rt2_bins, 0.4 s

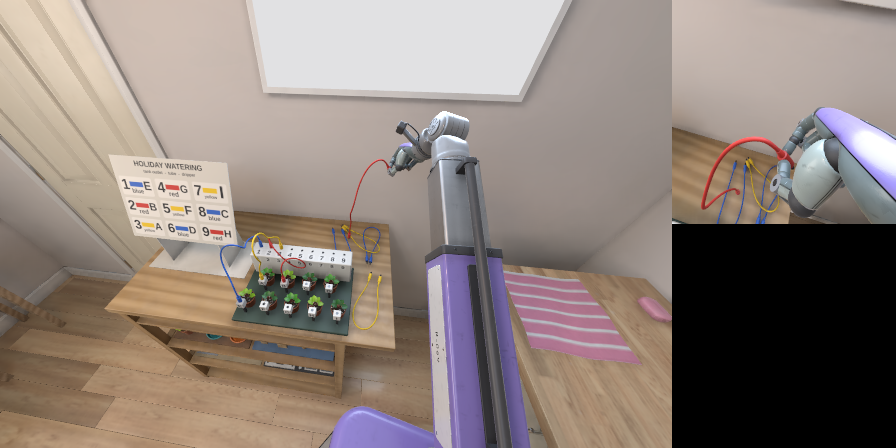R 692 243 1318, -10 47 -88, 99 10 -6, 0, tips 17 37 103, 19 59 104, 7 32 70, -8 29 64, -17 31 56. Base. Head 18 43. Camera 35 198 1686, 70 23 -68, 31 -95 0

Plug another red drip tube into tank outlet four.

0 128 128 128 128 128 128 255 128 128 128 128 128 128 128 128 128 128 128 128 128 128 128 128 128 128 128 128
